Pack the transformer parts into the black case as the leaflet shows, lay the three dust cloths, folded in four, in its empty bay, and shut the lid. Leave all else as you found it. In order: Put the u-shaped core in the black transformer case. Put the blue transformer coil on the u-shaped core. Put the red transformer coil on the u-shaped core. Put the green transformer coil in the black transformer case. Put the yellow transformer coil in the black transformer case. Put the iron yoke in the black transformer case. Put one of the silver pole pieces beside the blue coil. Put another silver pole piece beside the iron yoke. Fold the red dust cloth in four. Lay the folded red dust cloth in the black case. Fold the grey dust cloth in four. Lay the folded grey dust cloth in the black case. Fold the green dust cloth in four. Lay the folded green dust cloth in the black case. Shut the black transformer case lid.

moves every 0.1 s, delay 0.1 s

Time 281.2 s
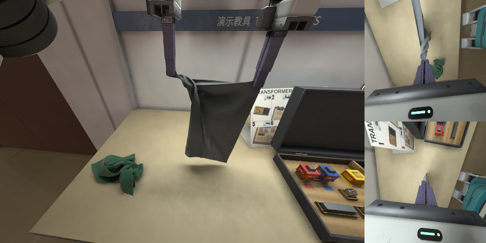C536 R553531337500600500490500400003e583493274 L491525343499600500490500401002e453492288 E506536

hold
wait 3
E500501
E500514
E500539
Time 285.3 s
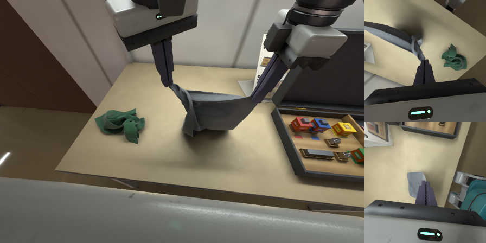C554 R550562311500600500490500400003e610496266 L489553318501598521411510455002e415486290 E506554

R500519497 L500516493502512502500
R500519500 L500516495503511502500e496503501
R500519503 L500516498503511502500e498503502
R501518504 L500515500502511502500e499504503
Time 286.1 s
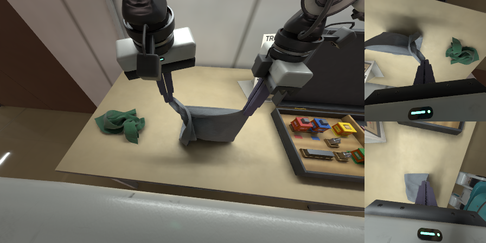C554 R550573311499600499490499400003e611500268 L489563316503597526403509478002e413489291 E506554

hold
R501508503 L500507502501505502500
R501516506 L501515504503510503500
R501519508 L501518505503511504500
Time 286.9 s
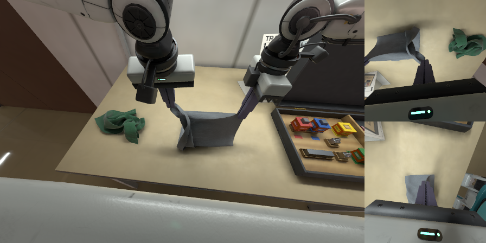C554 R550584317499600499490499400003e610505272 L490574320503595531400502502002e415494296 E506554

R502515512 L502518509503511504500
R502515513 L502518509503511504500e506505505
R502514514 L501518510503511504500
R502513515 L501517512503511504500
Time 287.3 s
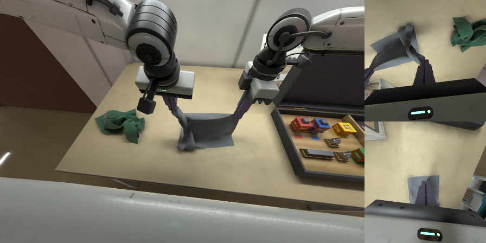C554 R551591322499600499490499400003e608509276 L491582324503594535402496519002e417497298 E506554

R502512516 L501517515503511505500
R502512516 L502517517503511505500
R502511516 L502517519503511504500
R502511516 L502517520503511504500
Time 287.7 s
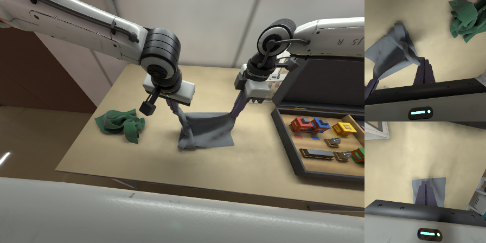C554 R552596329499600499490499400003e605512280 L492590332503592538407488535002e420501301 E506554

R502511516e492505508 L502517521503511504500
R502512516e491504508 L502516521503511504500
R502512516 L502516521503511504500
R502512516 L502517521503511505500
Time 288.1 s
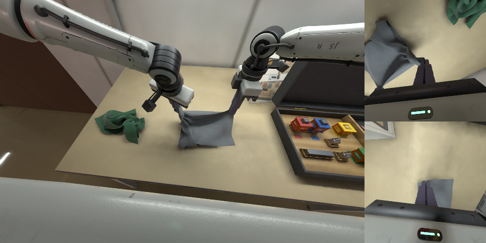C554 R552602336499600499490499400003e602515283 L493598341504591542415481549002e422506304 E506554

R502511516 L502517521504511505500
R502512515 L502516520504511505500e508507504
R502512515 L501515520503510505500e509507504
R502511514 L501515519503509505500e507508504
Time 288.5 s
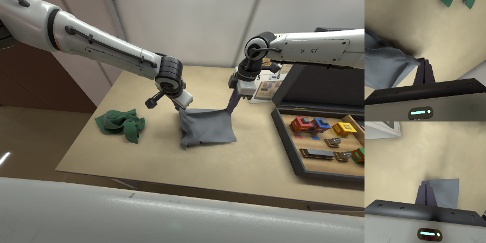C554 R553607343499600499490499400003e598519287 L494605350504589545426472561002e426510306 E506554

R501509513 L501514517503508504500e505507503
R501507511 L500511514502507503500
R501505508 L500507511502505503500
R501503504 L500503506
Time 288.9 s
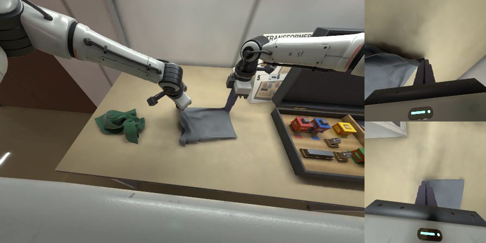C554 R553610348499600499490499400003e595522289 L495610356505588548435467568002e428513307 E506554

hold
L499500500500500500500
hold
hold
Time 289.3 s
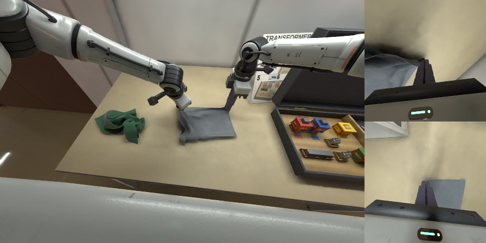C554 R553611348499600499490499400003e594522289 L495610356505588548435466568002e428514307 E506554

hold
L499500500500500500520
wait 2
R501500500
L499500501500500501500
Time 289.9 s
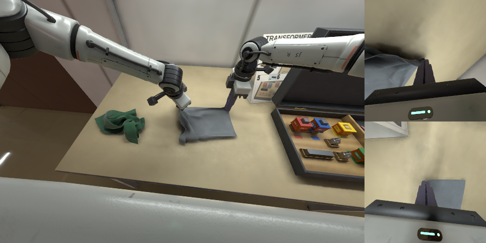C554 R553611348499600499490499400003e595522289 L494610356505588548435467568006e428514307 E506554

hold
hold
hold
hold
L498492497499497498522
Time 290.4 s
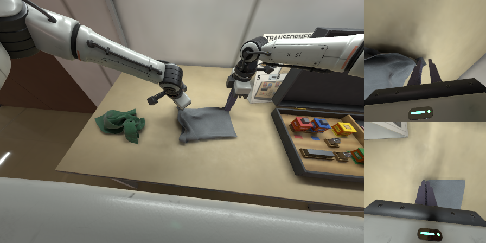C554 R554611348500600499490499400003e595522289 L494610357504588548435466568022e428514307 E506554

L495483495497493496500
L492478495496490495500
L492479495495487495500
L495485496495485495500
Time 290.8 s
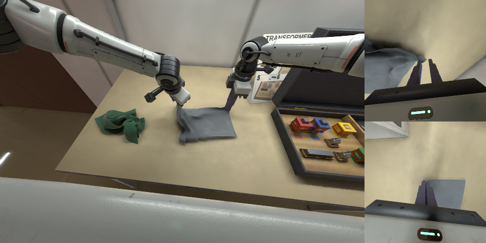C554 R554610348500600499490499400003e595522289 L492603355504589545426473561043e423510305 E506554

L497490497496485495500
L498493498496485495500
L498494498496485495500
L498495498496484495500
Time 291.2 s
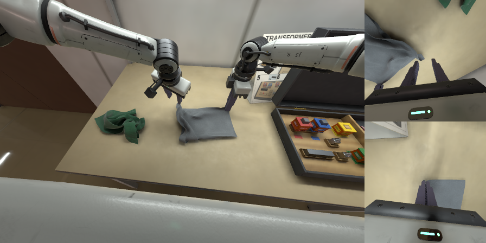C554 R554611348500600499490499400003e594522289 L490598353502592539412483543044e423509305 E506554

L499495498496484495500e503497500
L499496498496485496500e503497500
L499496498496485496500e502499500
L499497498496485495500e501500500
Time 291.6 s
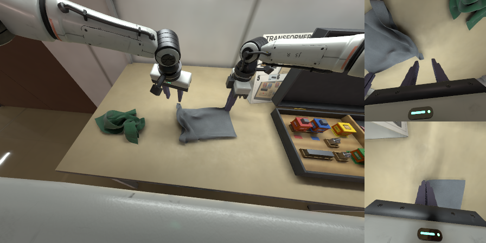C554 R554611348500600499490499400003e594522289 L490596352500594534403492522044e423508305 E506554

L499496499496485495500
L500496499496485495500
L500498498496485495500
L499499499496485496500
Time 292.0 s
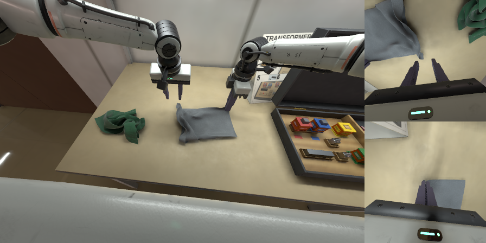C554 R554611348500600499490499400003e594522289 L490595352500596528400500499044e423509305 E506554

L500499499496485496500
L501500498496485495500
L500500499496485495500
L499500499497484496500e502499500
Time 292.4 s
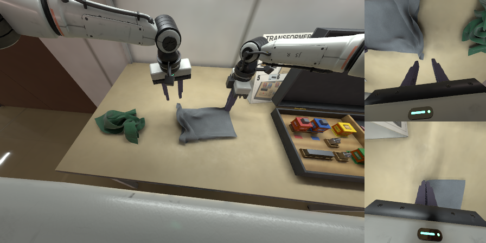C554 R554611348500600499490499400003e594522289 L490595351501598522403507475044e423510305 E506554

L500500499497484498500
L500500499497485498500
L500500499497484498500
L499500500497484499500
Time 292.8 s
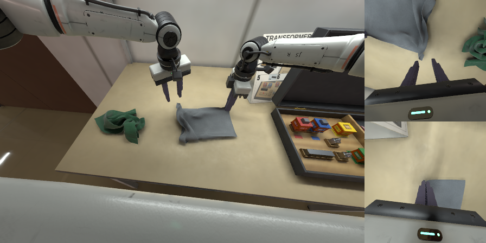C554 R554610348500600499490499400003e594522289 L489594351500599517413509452044e424510306 E506554

L500501499497484499500
L501501499498484499500e506497500
L500501499498484499500
L500501500497484499500
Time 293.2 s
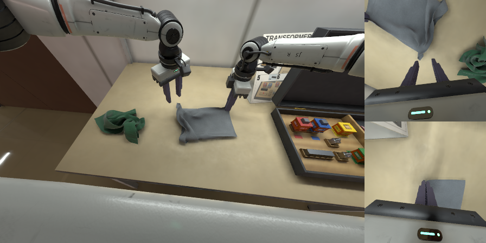C554 R554610348500600499490499400003e595522289 L490595350498599513428508431044e427510306 E506554

L500502500497484498500
L501502499498484498500
L501502499498484499500
L501502499497484499500
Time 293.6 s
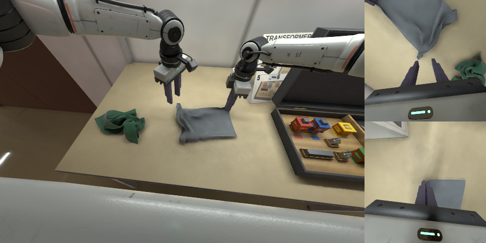C554 R554610348500600499490499400003e595522289 L490595350498600509447506415044e429511307 E506554

L501503499497484498500e505500501
L501503500497484498500
L501503500497484499500
L501504499497485499500
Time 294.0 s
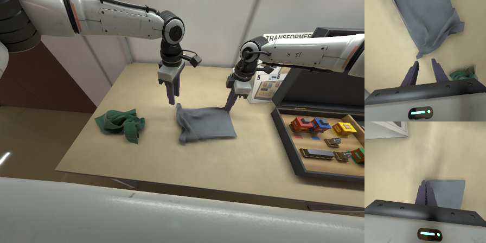C554 R554610348500600499490499400003e594522289 L490596350499600503470503405044e430512307 E506554

L501503499498487499500
L501502500499490499500
L501502500499493499500
L501502500499496500500
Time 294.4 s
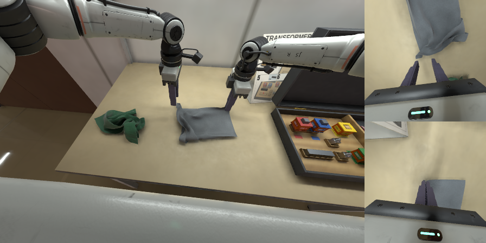C554 R554610348500600499490499400003e594522289 L490598350500600500488500401044e431513308 E506554

hold
hold
hold
L503501499
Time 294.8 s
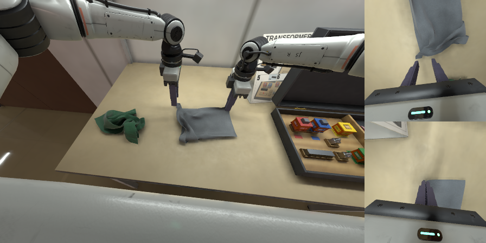C554 R554610348500600499490499400003e595522289 L491598350500600500491500400044e431513308 E506554

L507502498
L511504496
L512506495
L513508495e510502501
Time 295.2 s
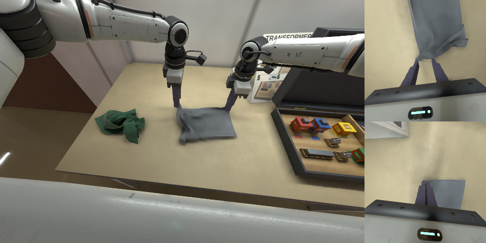C554 R554610348500600499490499400003e594522289 L495600348500600500491500400044e434514308 E506554

L513508496e511502501
L512509496e509502500
L511510495
L510511495501501499500
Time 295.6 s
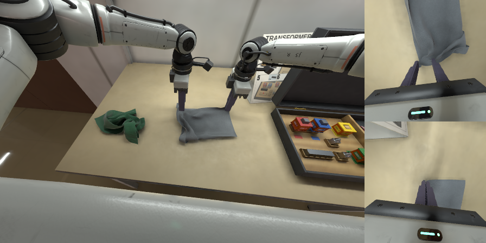C554 R554611348500600499490499400003e594522289 L500604346500600500491500400044e439515309 E506554

L509512496
L508513497500500500500
L507513497
L506514497
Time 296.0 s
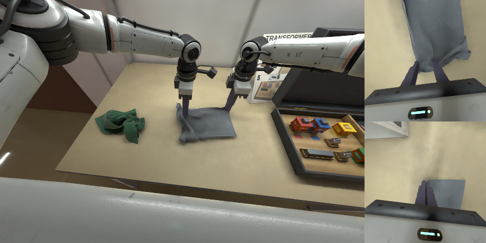C554 R554610348500600499490499400003e594522289 L504610344500600500490500401044e442519309 E506554

L504514498
L497511499
L489507500
L484503501
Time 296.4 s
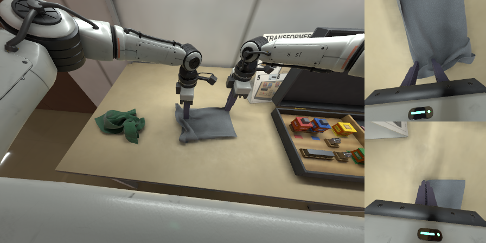C554 R554610348500600499490499400003e594522289 L503614344500600500490500400044e441521310 E506554

L484501500e487494499
L485500501
L484500501
L484500501
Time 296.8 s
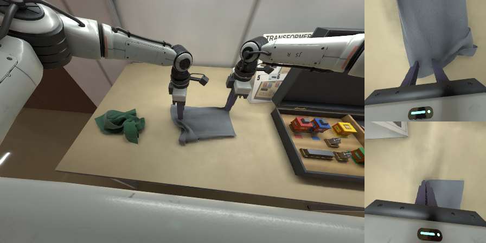C554 R554610348500600499490499400003e594522289 L496615344500600500490500400044e435519309 E506554

L485500501
L486500501
L487500501
L490499501
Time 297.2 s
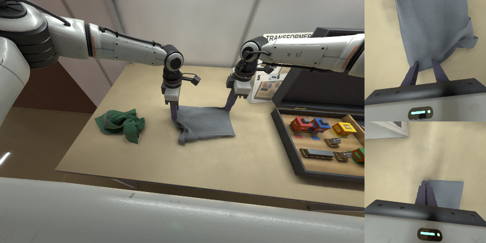C554 R554610348500600499490499400003e595522289 L489615345500600500490500400044e429519309 E506554

L493499501
L496500500
hold
hold
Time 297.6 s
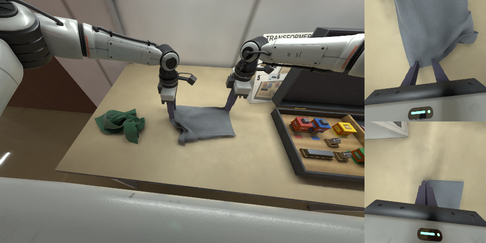C554 R554610348500600499490499400003e594522289 L487615345500600500490500401044e427519308 E506554

hold
L500499504500499500500
L499498508500498500500
L499498509500497500500
L499500509500497500500
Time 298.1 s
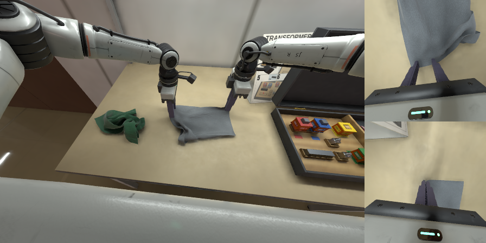C554 R554610348500600499490499400003e594522289 L487614347500600500492500400044e428519309 E506554

L499502509500497500500
L499504508500497500500
hold
L500501501
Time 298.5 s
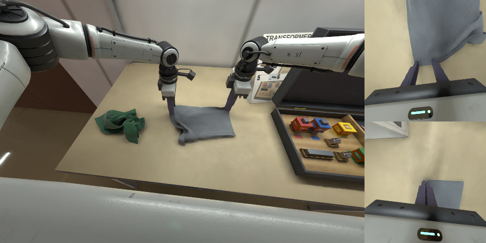C554 R554610348500600499490499400003e594522289 L487615350500600500497500400044e429521309 E506554

hold
hold
L500501500
L500503500
L500505500
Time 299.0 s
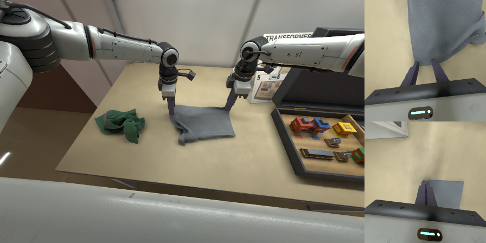C554 R554610348500600499490499400003e594522289 L487616351500600500497500400044e430522309 E506554

L500505500
L500506500
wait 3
L499506500500500500493
hold
hold
L500505500
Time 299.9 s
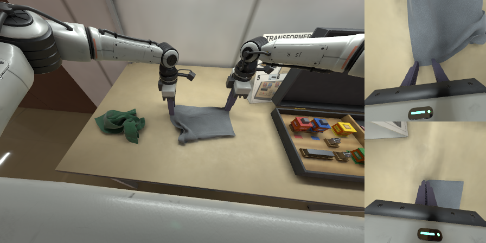C554 R554610348500600499490499400003e594522289 L487616351500600500497500400044e430522310 E506554

hold
L499505500500500500493
hold
L499505500500500500493
